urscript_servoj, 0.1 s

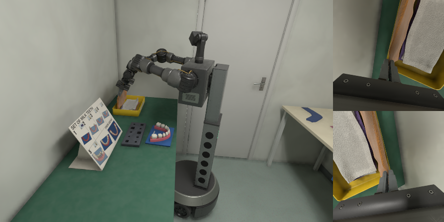R joints 100 7 -122 56 -50 11 41, 755 -130 961, 39 11 -92, 88 25 40, 4. L joints 103 -8 -125 58 -62 6 85, 702 49 960, 39 11 -92, -88 -25 -40, 4. Torso joints 739. Base. Camera -210 1432 1588, 29 -86 -43, -94 -34 6
servoj([1.7537, 0.1238, -2.1263, 0.9752, -0.8734, 0.1864, 0.7095]) # right
rq_move(246) # right
servoj([1.7979, -0.1405, -2.1817, 1.0087, -1.0837, 0.1115, 1.4907]) # left
rq_move(246) # left
set_torso([0.739])
set_base([0.000, 0.000, 0.0000])

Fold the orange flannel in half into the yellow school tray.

servoj([1.7539, 0.1264, -2.1244, 0.9814, -0.8709, 0.1799, 0.7125]) # right
rq_move(255) # right
servoj([1.7982, -0.1391, -2.1809, 1.0149, -1.0836, 0.1043, 1.4939]) # left
rq_move(255) # left
set_base([0.000, 0.000, -0.0002])
